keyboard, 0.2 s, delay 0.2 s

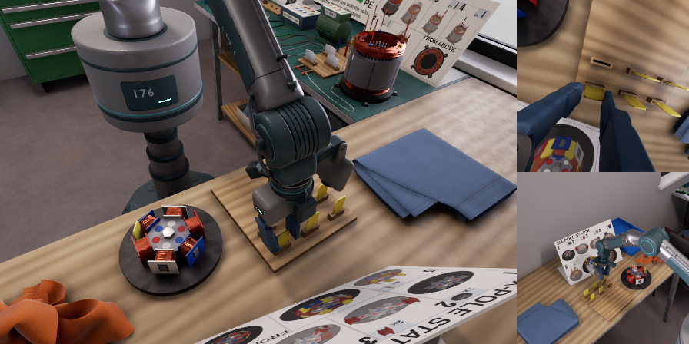R 75 489 330, 10 99 7, 82 -12 56, 34. Camera 1358, 2 71 70, 100 -3 0

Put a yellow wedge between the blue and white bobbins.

> w1 x10
